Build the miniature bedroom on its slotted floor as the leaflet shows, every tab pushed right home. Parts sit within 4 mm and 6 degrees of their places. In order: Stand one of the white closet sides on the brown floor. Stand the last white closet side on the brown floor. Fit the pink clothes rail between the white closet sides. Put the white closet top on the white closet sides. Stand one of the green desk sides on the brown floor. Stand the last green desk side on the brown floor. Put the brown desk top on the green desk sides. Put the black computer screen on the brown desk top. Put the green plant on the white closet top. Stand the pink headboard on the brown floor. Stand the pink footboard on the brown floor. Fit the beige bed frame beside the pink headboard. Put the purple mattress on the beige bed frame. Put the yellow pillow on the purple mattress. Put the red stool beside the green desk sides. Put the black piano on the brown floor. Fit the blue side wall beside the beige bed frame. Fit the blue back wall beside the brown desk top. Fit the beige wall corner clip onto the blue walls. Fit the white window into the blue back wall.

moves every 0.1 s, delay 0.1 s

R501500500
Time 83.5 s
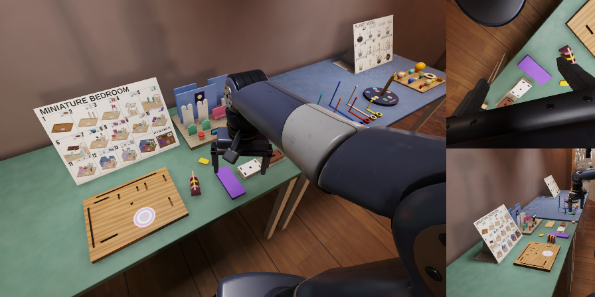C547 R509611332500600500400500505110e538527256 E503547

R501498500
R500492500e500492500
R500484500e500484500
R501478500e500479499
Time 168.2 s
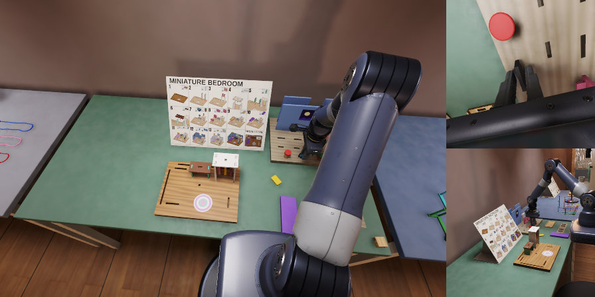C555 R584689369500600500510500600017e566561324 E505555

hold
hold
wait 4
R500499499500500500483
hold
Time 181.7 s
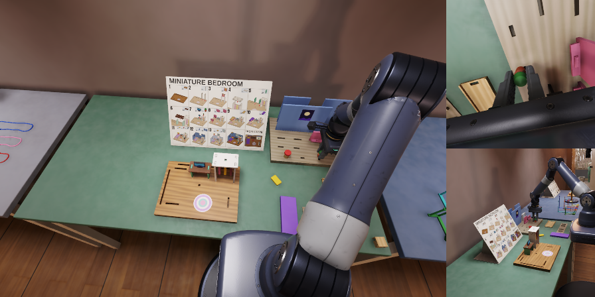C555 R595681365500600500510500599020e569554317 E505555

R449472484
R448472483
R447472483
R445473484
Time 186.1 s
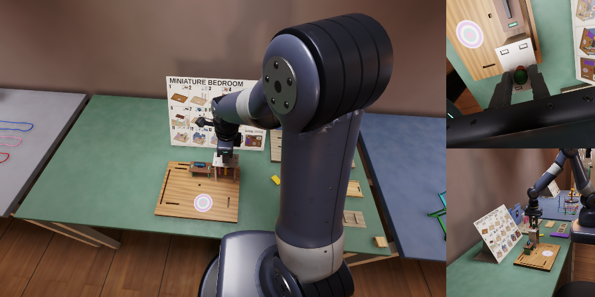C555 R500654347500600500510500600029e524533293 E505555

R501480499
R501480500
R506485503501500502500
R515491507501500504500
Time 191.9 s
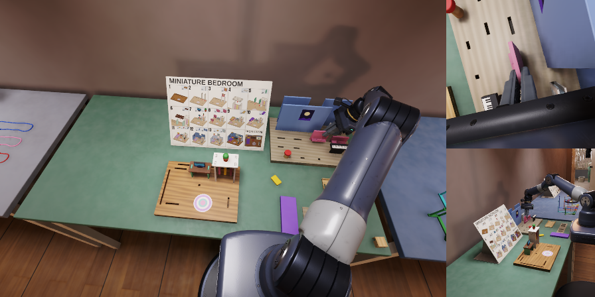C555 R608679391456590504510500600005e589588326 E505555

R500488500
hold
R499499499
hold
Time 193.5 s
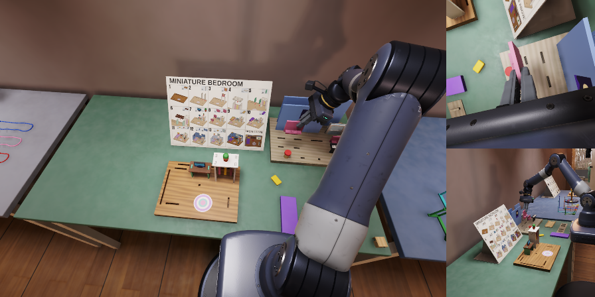C555 R564651380456590504510500599005e561547312 E505555

R441487486
R441488486
R440490487
R440492488
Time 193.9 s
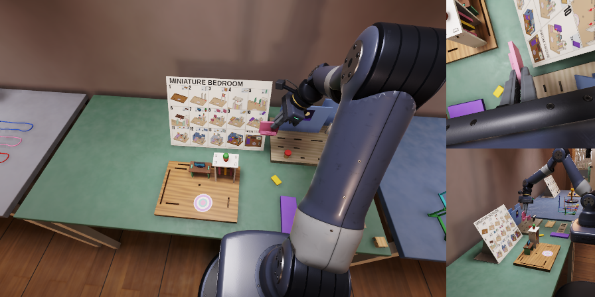C555 R534646374456590504510500599005e548539306 E505555

R440492488
R440493488
R439495488
R440497489
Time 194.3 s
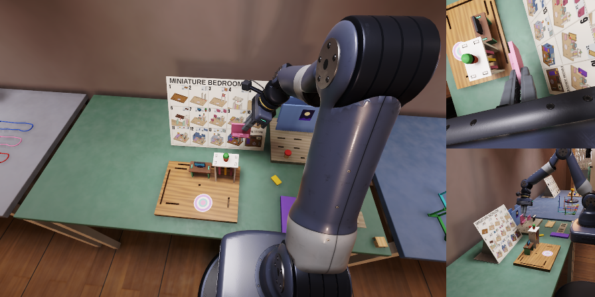C555 R510644369456590504510500599005e537536301 E505555

R440500489
R439503489
R441506489
R443512488
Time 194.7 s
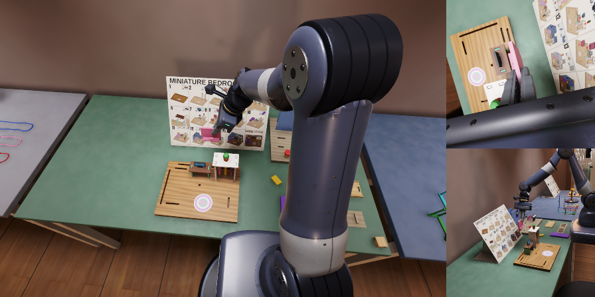C555 R480645364457590504510500599005e525536300 E505555

R446519487
R454528487
R466536488
R479543490
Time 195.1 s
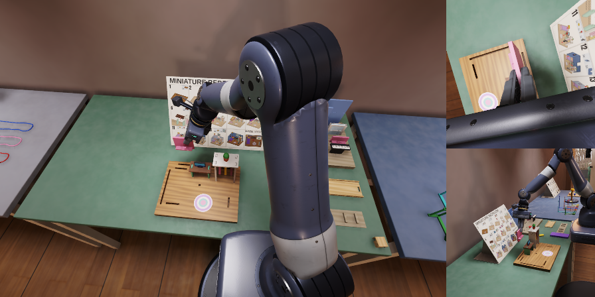C555 R461655359457590504510501600005e513542304 E505555

R489545491500500501500
R497538494
R501526497
R501517498
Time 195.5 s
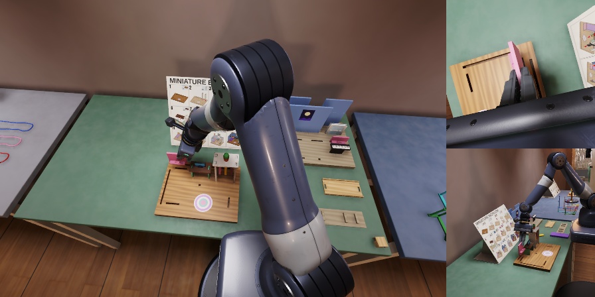C555 R457672356456590504510501599005e507551311 E505555

R501511499
R501505500
hold
R501499499
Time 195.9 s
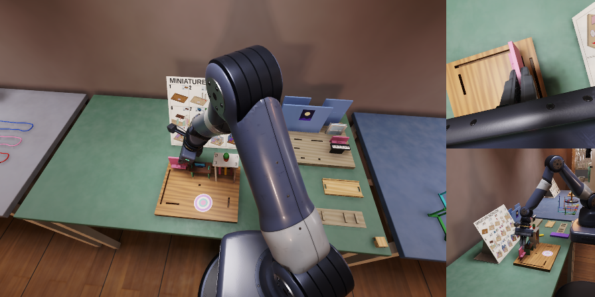C555 R457677356456590504510501599005e506552313 E505555

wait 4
R502499499
hold
hold
hold
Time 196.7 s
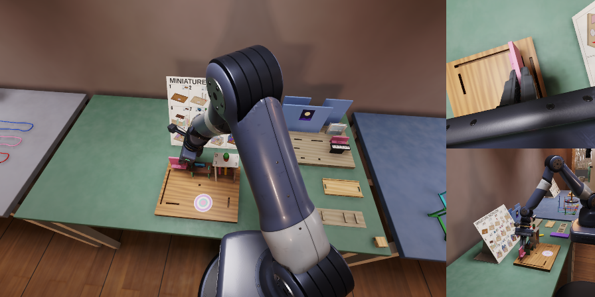C555 R457676356456590504510501599005e506552313 E505555

R501502500
R501505500
R501506500
R501505500
R501505499
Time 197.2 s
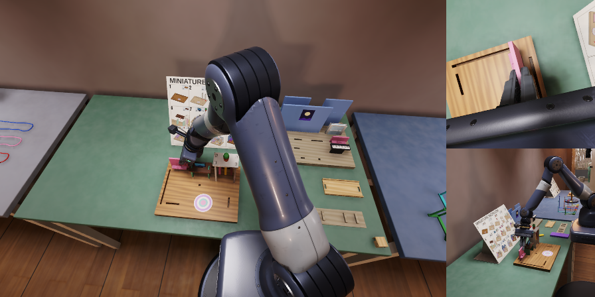C555 R457679356456590504510501600005e506554315 E505555

R501506499
R501506499
R501505499
hold
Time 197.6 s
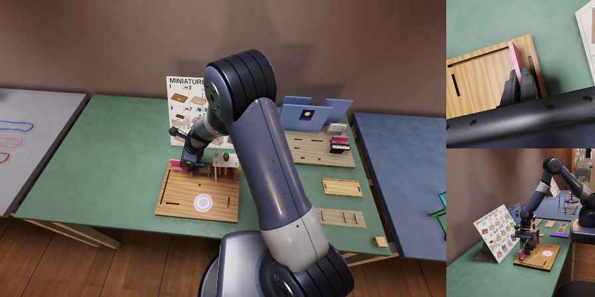C555 R457682356456590504510501599005e505556316 E505555

R501501499
hold
hold
R501500499500500500512
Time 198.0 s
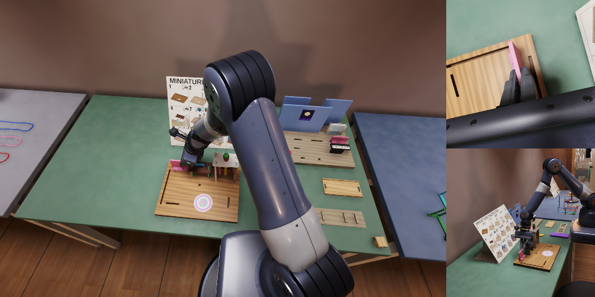C555 R457682356456590504510501599005e505556316 E505555

hold
R500499499
R500498499
R501496500
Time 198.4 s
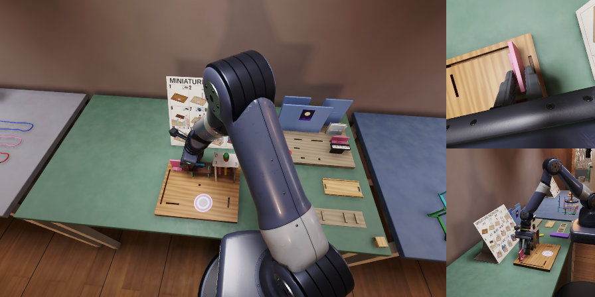C555 R457682356456590504510501599017e505556316 E505555

R501493500
R501487499
R501480499
R504473500
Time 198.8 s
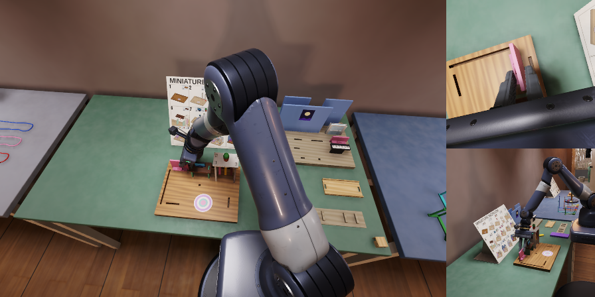C555 R457677356456590504510501599017e506552313 E505555

R509469503
R522467508500500499500
R536469513500500498500
R548473516500500498500
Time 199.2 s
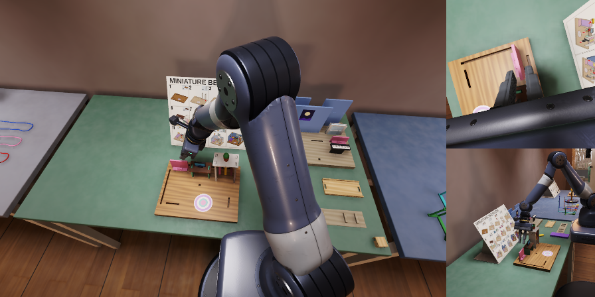C555 R464665358457590504510501599017e515544308 E505555

R556477516500500498500
R559481516500500498500
R560484515499500497500
R562488514499500497500
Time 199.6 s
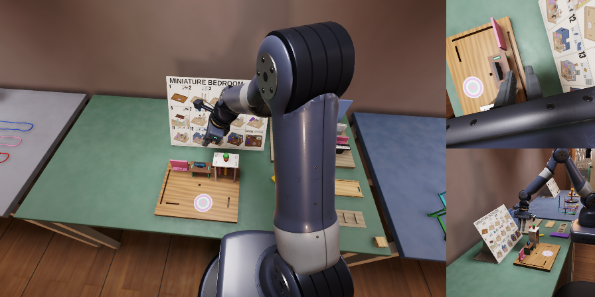C555 R487655366459591504510500599017e528540306 E505555

R563491514500500497500
R563493513
R562496512500500498500
R563498512500500497500
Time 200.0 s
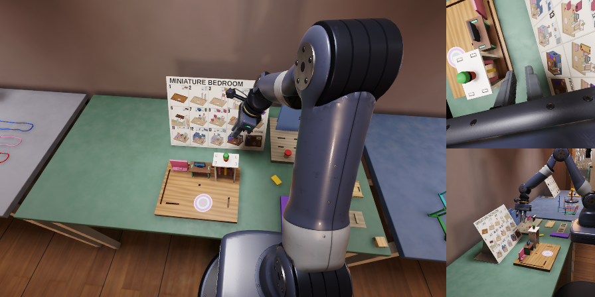C555 R515651372462592504510500599017e540540307 E505555

R563500511
R562502511500500498500
R563505510500500497500
R563506510
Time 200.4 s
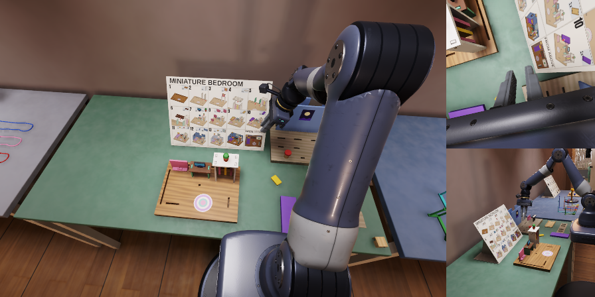C555 R542652377465594504511500599017e552543311 E505555

R563508509500500498500
R562510508500500498500
R561511508500500498500
R561513508500500497500
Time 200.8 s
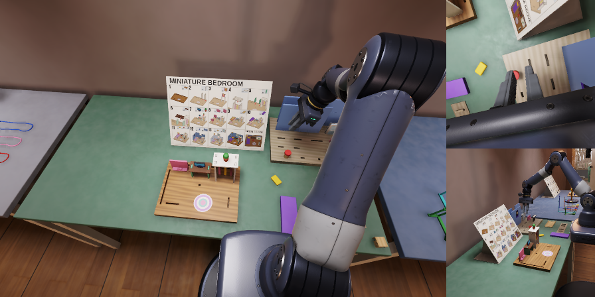C555 R570656381467594503510500599017e565551315 E505555

R561516507
R560518507500500498500
R559519507500500498500
R559521507500500497500
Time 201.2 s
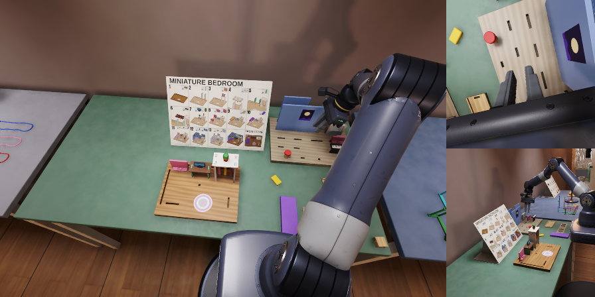C555 R596663384470595503510500599017e579565320 E505555

R558522507
R551522507500500498500
R543521507500500498500
R530518507
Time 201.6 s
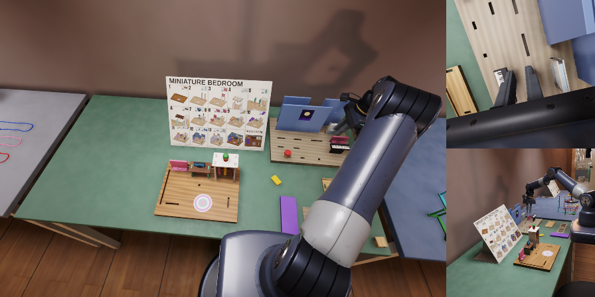C555 R620673387472596502510501599017e591584324 E505555

R518514505501500498500
R508507503
R502501501
hold
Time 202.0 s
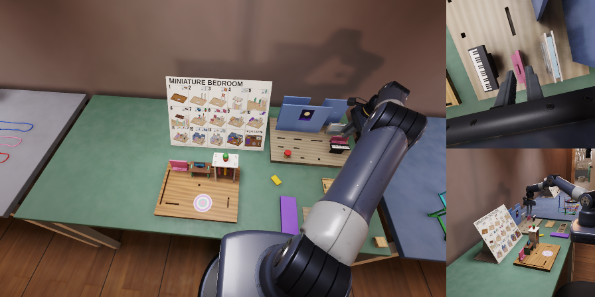C555 R628678389474596503510500600017e593592325 E505555

hold
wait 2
R498499500
hold
hold
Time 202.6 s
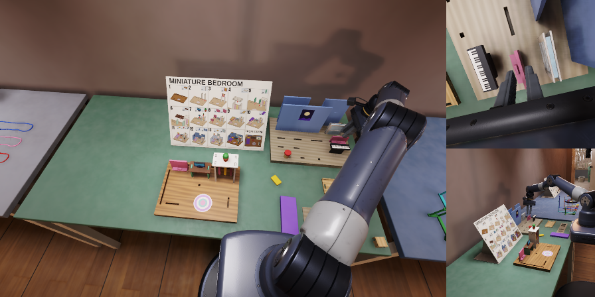C555 R627678389474597503510500600017e593591325 E505555

hold
R499508499
R499516499
R499518499
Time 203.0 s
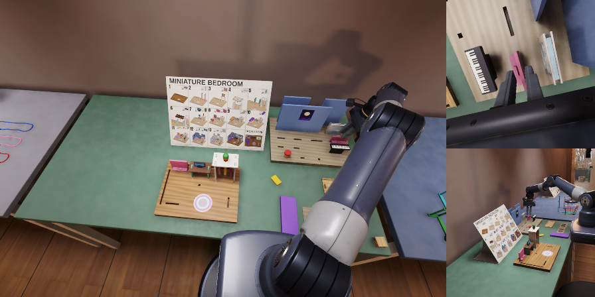C555 R627682389474596503510500600017e594594325 E505555

R500513499
R500507499
hold
R499499499
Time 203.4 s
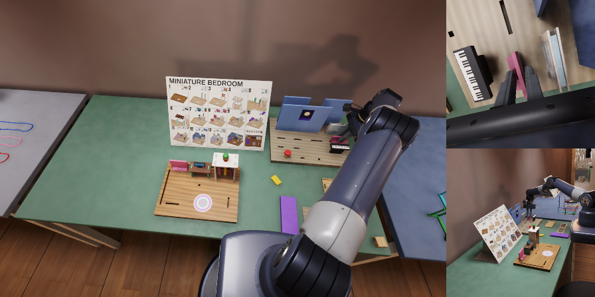C555 R627686389474597503510500599017e594596326 E505555

hold
hold
R500499499500500500483
hold
hold
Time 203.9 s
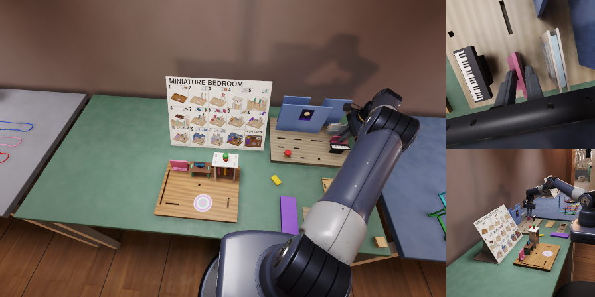C555 R627686389474597503510500600012e594596326 E505555

hold
R499498499
R499494499
R499488500
